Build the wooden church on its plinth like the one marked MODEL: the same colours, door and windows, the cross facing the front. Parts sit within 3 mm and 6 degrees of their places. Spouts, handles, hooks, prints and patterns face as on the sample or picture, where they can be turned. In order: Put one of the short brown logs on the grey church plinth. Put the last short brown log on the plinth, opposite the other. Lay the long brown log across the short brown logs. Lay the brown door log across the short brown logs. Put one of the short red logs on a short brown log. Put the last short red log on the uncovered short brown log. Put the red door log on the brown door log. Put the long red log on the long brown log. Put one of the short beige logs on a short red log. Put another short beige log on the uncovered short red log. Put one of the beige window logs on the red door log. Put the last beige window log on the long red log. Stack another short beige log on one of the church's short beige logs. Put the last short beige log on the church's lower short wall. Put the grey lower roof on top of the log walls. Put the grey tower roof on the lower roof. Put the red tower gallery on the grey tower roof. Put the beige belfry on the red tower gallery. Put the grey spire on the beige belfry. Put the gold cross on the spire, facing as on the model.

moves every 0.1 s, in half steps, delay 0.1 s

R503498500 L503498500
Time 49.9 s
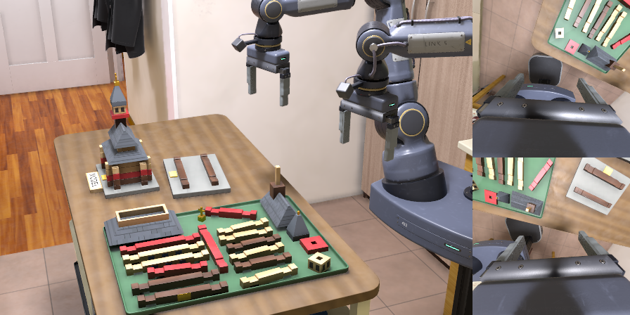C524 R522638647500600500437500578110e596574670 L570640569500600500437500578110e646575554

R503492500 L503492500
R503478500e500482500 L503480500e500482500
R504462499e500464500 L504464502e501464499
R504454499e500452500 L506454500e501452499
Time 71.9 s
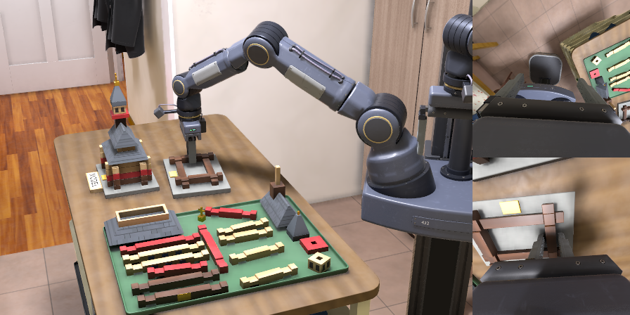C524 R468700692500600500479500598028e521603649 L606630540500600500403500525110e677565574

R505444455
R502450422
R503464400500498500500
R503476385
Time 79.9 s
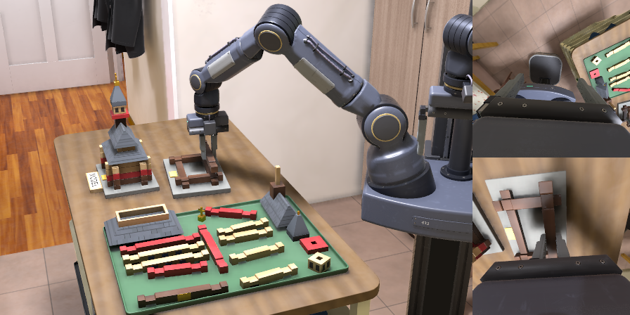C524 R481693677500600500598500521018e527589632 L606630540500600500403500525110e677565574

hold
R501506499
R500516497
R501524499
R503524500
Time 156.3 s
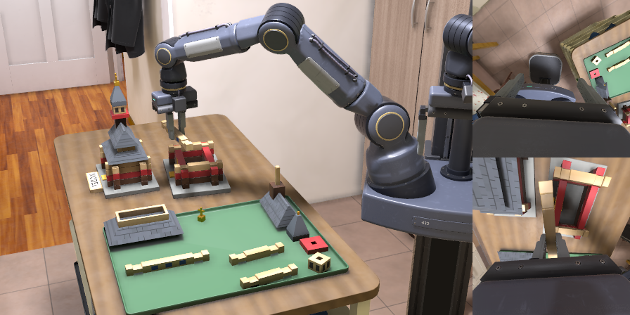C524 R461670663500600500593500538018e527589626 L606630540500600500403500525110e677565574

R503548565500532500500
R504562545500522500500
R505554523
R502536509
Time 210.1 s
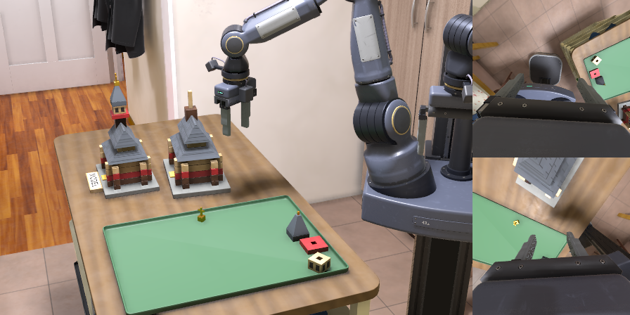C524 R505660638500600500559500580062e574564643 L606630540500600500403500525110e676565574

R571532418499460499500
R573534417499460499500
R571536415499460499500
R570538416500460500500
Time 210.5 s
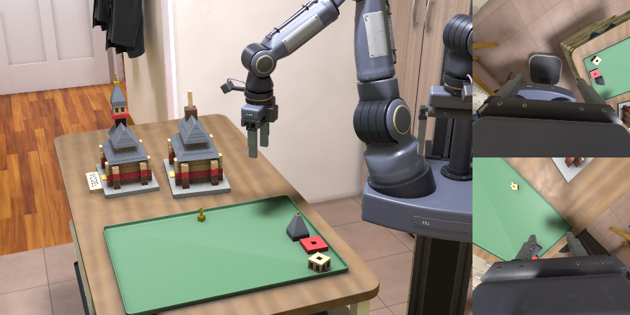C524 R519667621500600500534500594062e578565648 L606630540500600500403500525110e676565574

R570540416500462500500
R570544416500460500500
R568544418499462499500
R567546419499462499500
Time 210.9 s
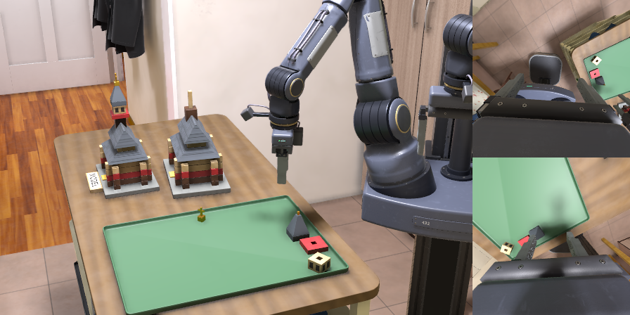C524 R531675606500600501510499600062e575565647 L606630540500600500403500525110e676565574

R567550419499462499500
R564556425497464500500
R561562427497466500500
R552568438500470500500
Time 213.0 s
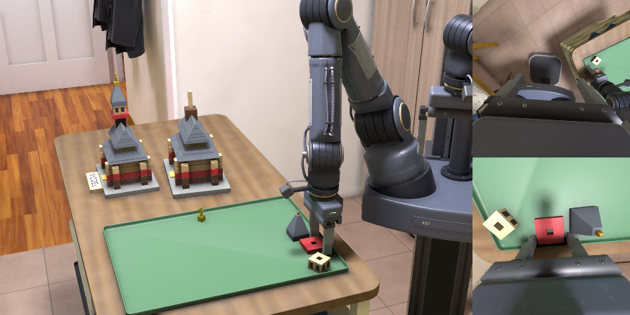C524 R550706581500600500470500595062e551573606 L606630540500600500403500525110e676565574

R503498500500500500476
hold
hold
hold
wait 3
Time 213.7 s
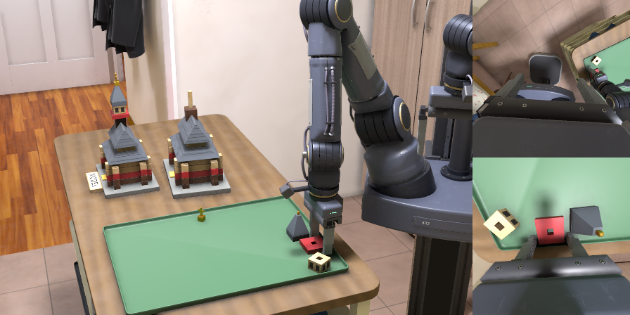C524 R550706581500600500470500595056e551573606 L606630540500600500403500525110e676565574

hold
hold
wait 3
R503484503
R501464504
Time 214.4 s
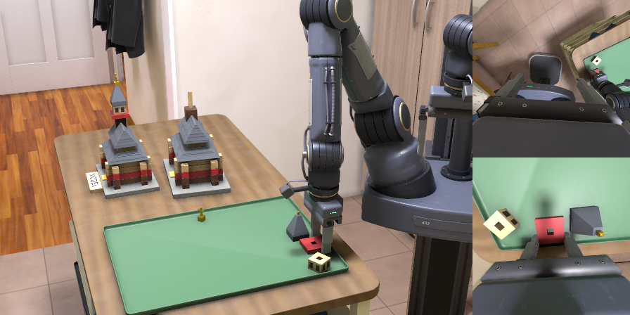C524 R550706581500600500470500595050e551572607 L606631540500600500403500525110e676565574

R498434507
R492414512
R479404530500502500500
R467410550
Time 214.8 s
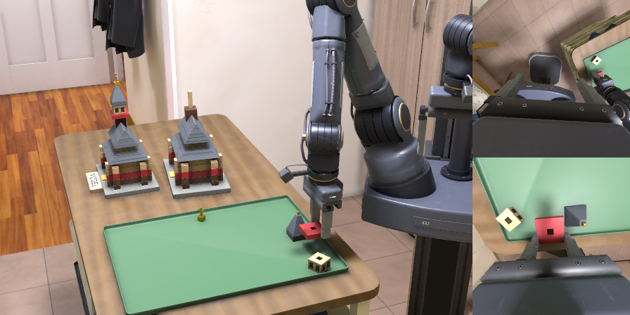C524 R549694582500600499470500595050e557568621 L606630540500600500403500525110e676565574

R456418565
R448426573501502501500
R445434578
R442440581503502500500
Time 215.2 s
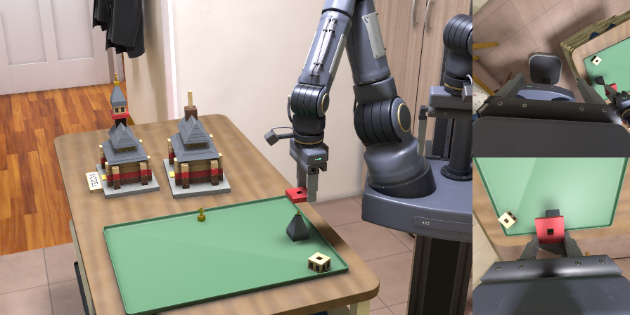C524 R541677594500600499471501596050e570565644 L606631540500600500403500525110e676565574

R439444584
R437446585500504500500
R437448585
R437452588501502501500
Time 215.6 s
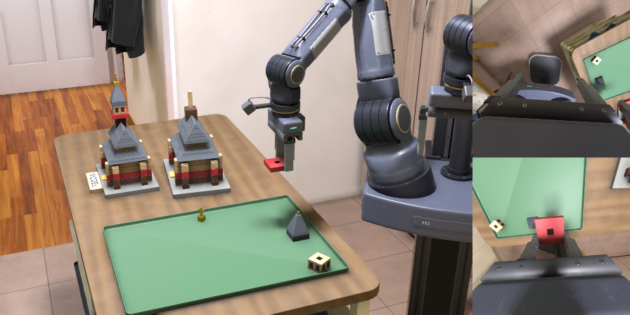C524 R527664613500600499473501596050e582566655 L606631540500600500403500525110e676565574

R437456588e504502507
R436456589503502500500e496500501
R436458587501504501500
R434458588
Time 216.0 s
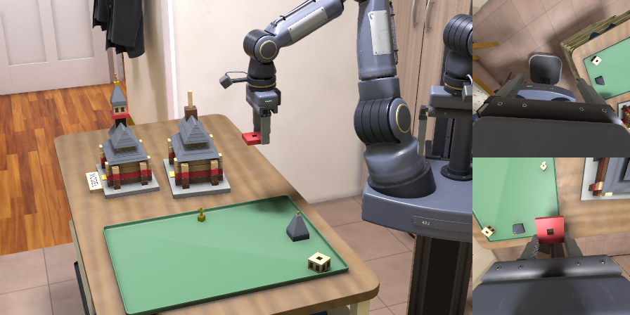C524 R513655631500600499474501597050e581566655 L606630540500600500403500525110e676565574

R437460588501502501500
R437462588
R436464589500504500500
R439466587e424496409
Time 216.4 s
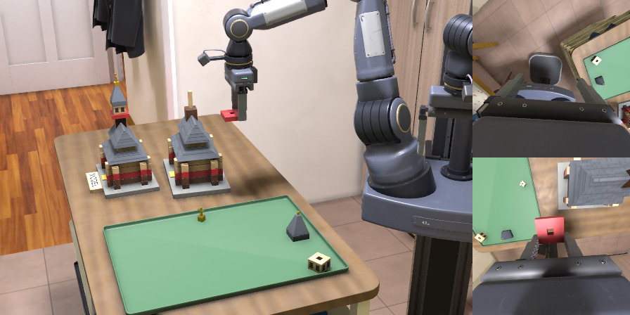C524 R500647649500600499476501597050e573565647 L606630540500600500403500525110e676565574

R449470574503502500500e408504365
R456474562e395522360
R458476555503502503500e396540400
R455482566
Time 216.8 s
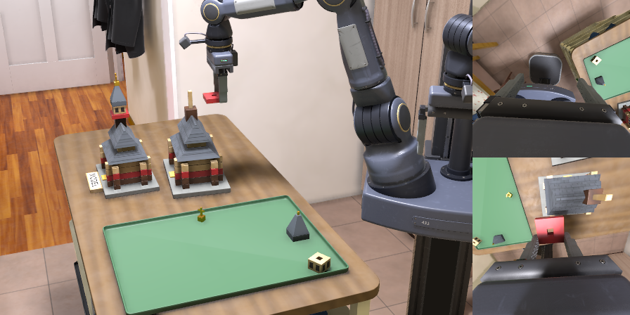C524 R489641663501600500477500597050e553569623 L606630540500600500403500525110e676565574

R449480572
R447480579499502501500
R452484575
R462492562
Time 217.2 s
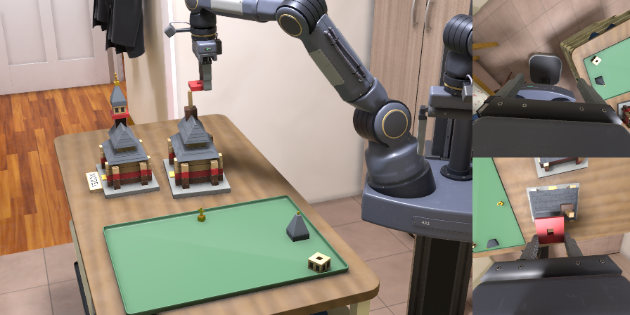C524 R478637677500600500478500598050e534583625 L606630540500600500403500525110e677565574

R480506537
R495516515
hold
R503502500
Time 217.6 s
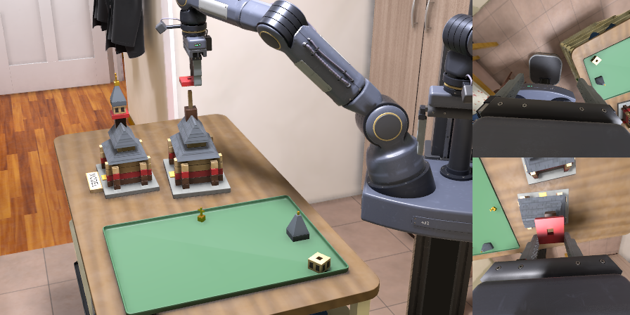C524 R474639684500600500479500598050e529587629 L606630540500600500403500525110e677565574

hold
hold
R503506500
R501512499501502499500
R501514499
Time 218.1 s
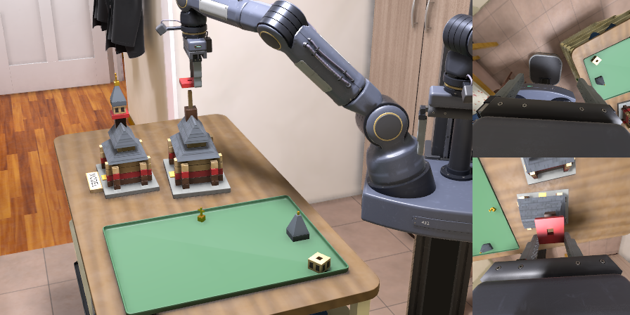C524 R474640684500600500479500598050e529587628 L606630540500600500403500525110e677565574

R501510501
R504506502
R504502502
hold
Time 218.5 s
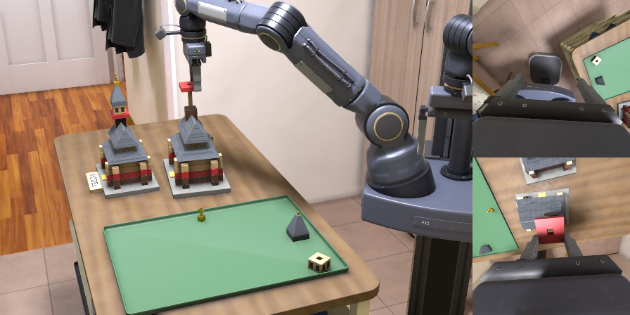C524 R474642683501600500480500598050e529587628 L606630540500600500403500525110e677565574

hold
R503500503
R504504502
R504510502
R503512500
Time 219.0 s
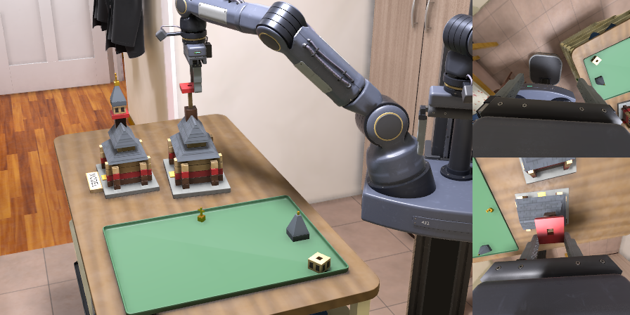C524 R474644684500600500480500598050e529587628 L606630540500600500403500525110e677565574

R503508500
hold
hold
hold
R501512501
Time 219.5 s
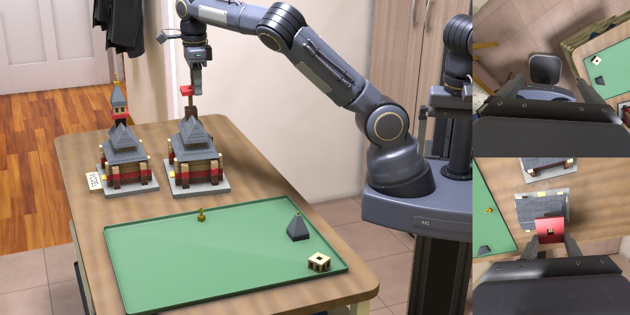C524 R474645684501600500480500598050e529587627 L606630540500600500403500525110e677565574

R501526501
R503538500
R503538500
R504532502
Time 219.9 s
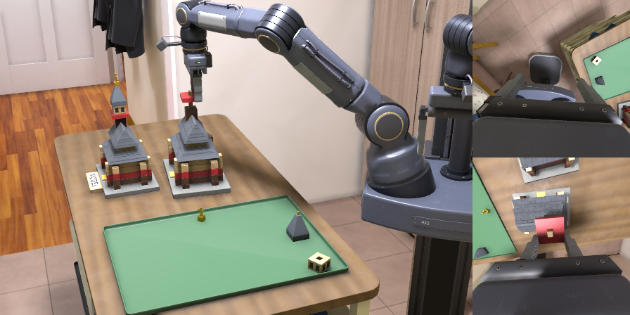C524 R474652683501600500480500598050e528588627 L606630540500600500403500525110e677565574

R503524503e490512495
R503516500
R501510501
hold
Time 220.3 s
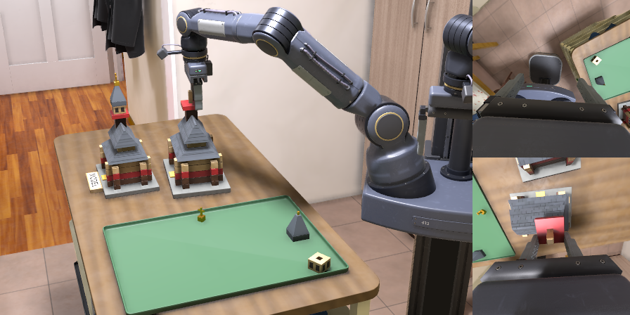C524 R474656684501600500480500598050e526590626 L606630540500600500403500525110e677565574

hold
R503500500
hold
R503500500500500500513
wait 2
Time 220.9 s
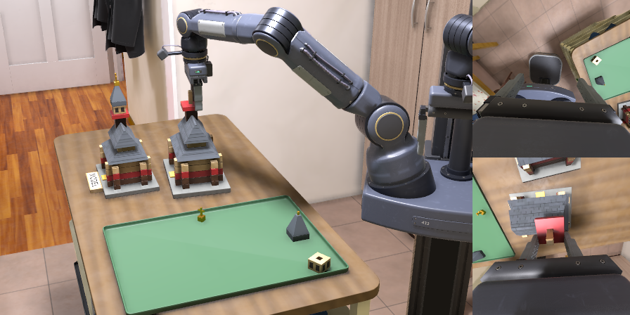C524 R474656684500600500480500598054e526590626 L606630540500600500403500525110e677565574

hold
hold
hold
R504482502
R504466499
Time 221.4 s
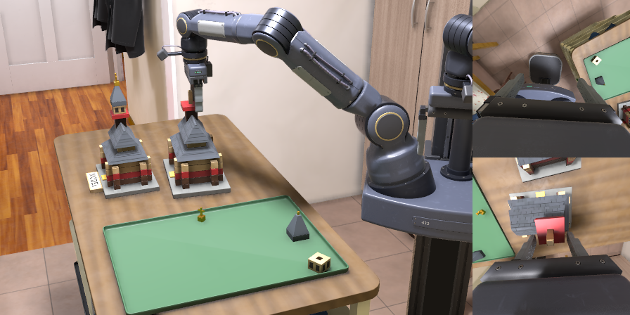C524 R474656684501600500480500598063e526590626 L606630540500600500403500525110e677565574

R513452482499496501500
R524448461499494501486
R541458435500490500500
R554478414500488500500
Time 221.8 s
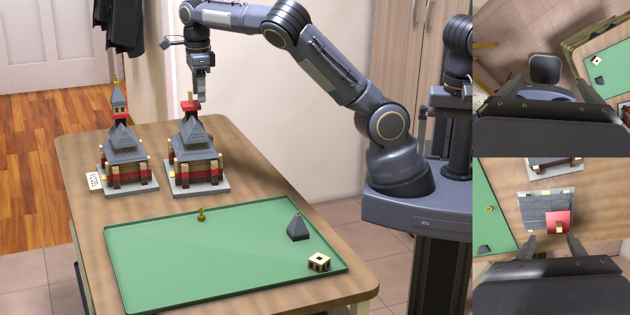C524 R478646676500600500476500597063e535581622 L606630540500600500403500525110e677565574

R559498405500486500500
R562512405499486499500e622426540
R559522405499486499500e622442591
R558524406500486500500
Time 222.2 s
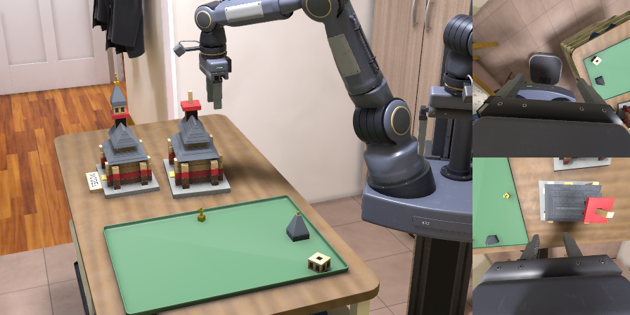C524 R490648656500600500467500594049e560566629 L606630540500600500403500525110e676565574

R556524407500486500500
R556526407500486500500
R558532406500486500500
R559534408500486500500
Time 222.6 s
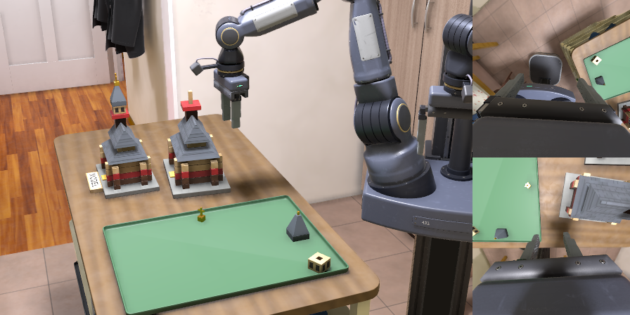C524 R501654637499600500457500590049e573565646 L606630540500600500403500525110e676565574

R557534409499488499500
R557536409499488499500
R556538410499486499500
R557538409500486500500
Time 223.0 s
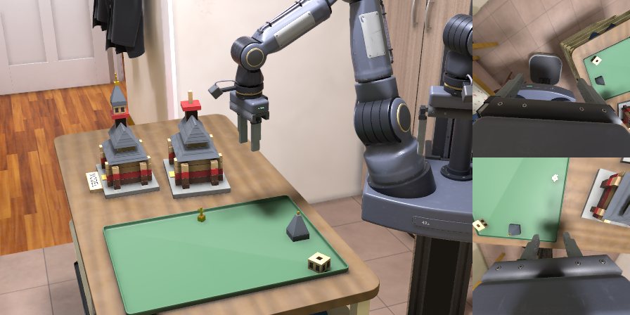C524 R512662618500600500449500586049e574565648 L606630540500600500403500525110e676565574

R554538412500488500500
R556540410500488500500
R556542410499486499500
R556542410497486500500
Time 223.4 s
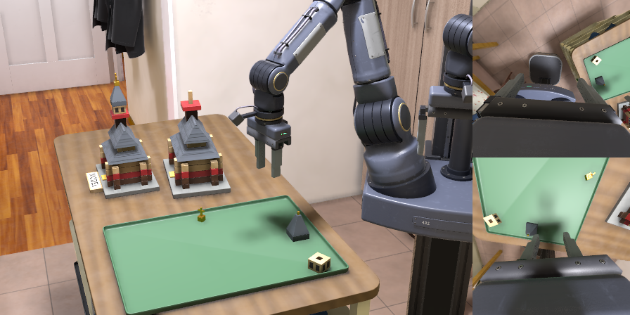C524 R521670602500600501442499582049e570565644 L606630540500600500403500525110e676565574

R556544410497486500500
R554544412499488501500
R554546412500488500500
R554546414499486499500
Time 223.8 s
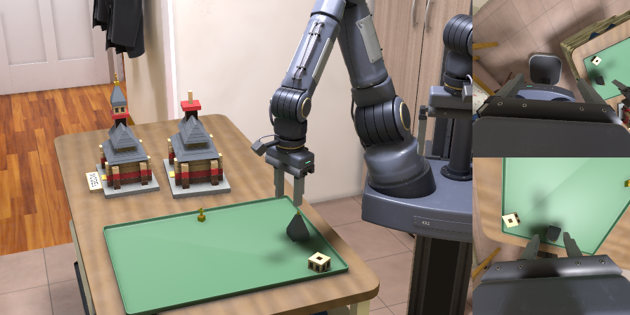C524 R534681580500600501434499575049e561566628 L606630540500600500403500525110e676565574

R553546416499486499500
R551548417497488500500
R547546427499490501500
R539544439499492501500
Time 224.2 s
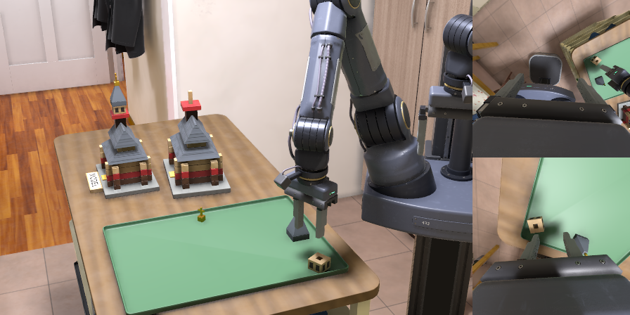C524 R544691563500600500428500569049e556569609 L606631540500600500403500525110e676565574

R523536466500494500500
R509526489
R503514500
hold
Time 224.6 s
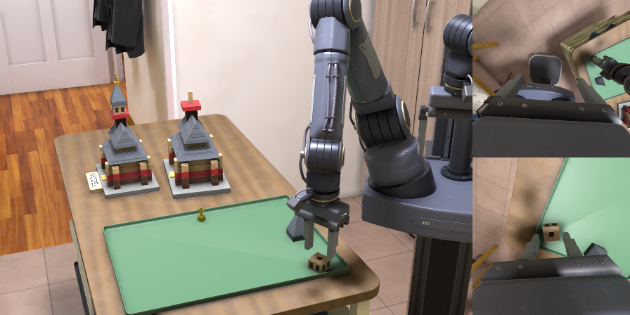C524 R547697559500600501426500567049e555572600 L606630540500600500403500525110e676565574

hold
hold
R500508503497502500500
R500518503497506500500
R500526503
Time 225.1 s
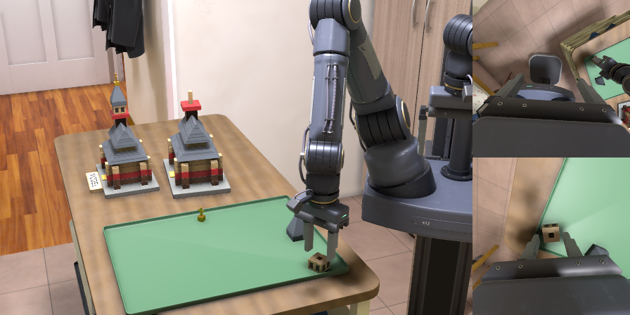C524 R546699559500600499427501568049e555573599 L606630540500600500403500525110e676565574

R500526500
R501522501
R501514501
hold
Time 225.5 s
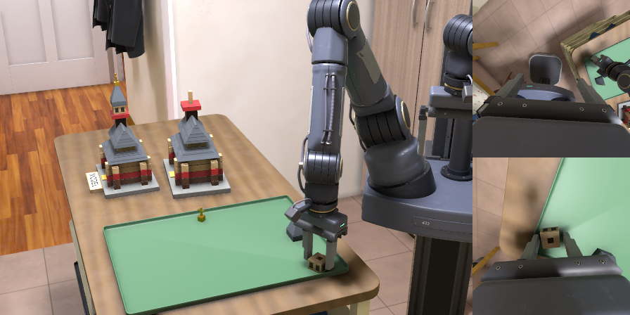C524 R546703559500600499428501569049e554575595 L606631540500600500403500525110e676565574

hold
R503498500500500500475
hold
hold
hold
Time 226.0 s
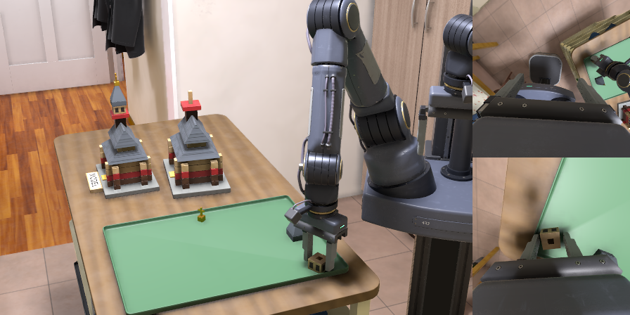C524 R546704559500600499428501569049e553575594 L606630540500600500403500525110e676565574

hold
hold
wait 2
R503484503
R500466506
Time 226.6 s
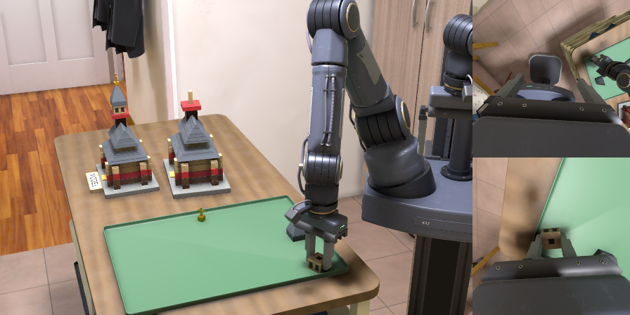C524 R546704559500600499428501569035e554575595 L606631540500600500403500525110e676565574

R494442517500502500500
R483428532500504500500
R468424554500508500500
R456428573501510501500
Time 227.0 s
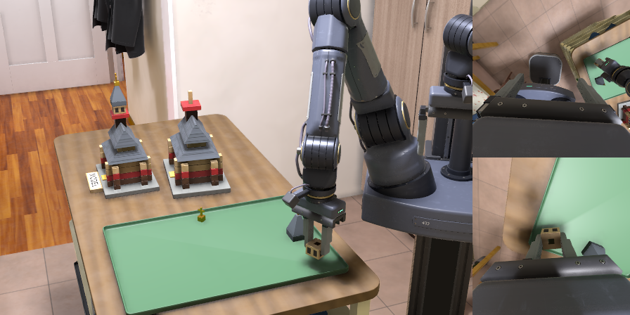C524 R544694562500600499428501570035e556571606 L606630540500600500403500525110e676565574

R451436583501512501500
R448440586500512500500
R448444589501512499500
R447446590503512500500
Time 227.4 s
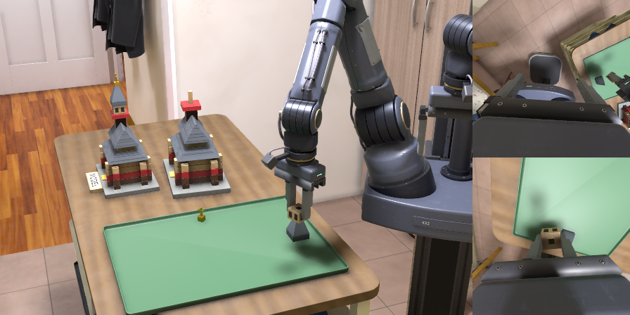C524 R533679580500600499435501576035e562566632 L606630540500600500403500525110e676565574

R445448591501512501500
R445450591501512501500
R444450593500512500500
R445452591500512500500
